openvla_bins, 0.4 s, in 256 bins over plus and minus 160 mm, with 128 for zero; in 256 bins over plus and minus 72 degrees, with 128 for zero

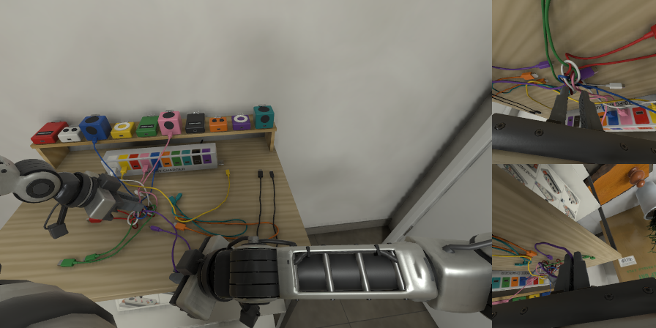R -128 211 410, -67 35 66, -35 63 -70, 2. L -280 100 547, 39 35 85, -70 -49 52, 18. Base. Head 25 42. Camera 504, 0 -74 -67

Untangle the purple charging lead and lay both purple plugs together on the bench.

128 128 128 128 128 128 0 127 119 121 115 118 131 43 128 128 128 128 128
